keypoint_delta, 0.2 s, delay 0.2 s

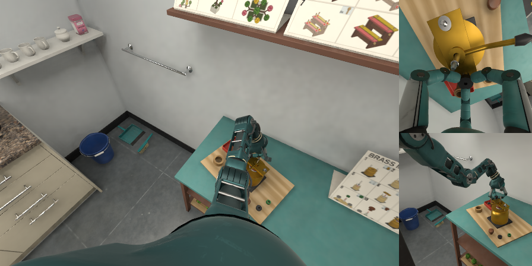R 249 748 444, -1 100 1, -99 -1 13, 22, tips 0 -19 135, 17 10 135, -17 10 135. Base. Camera 918, 0 78 62, 100 0 0

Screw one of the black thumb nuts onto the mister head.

R499500501505500491499500505t500498499i502501500m498501499 B500500500
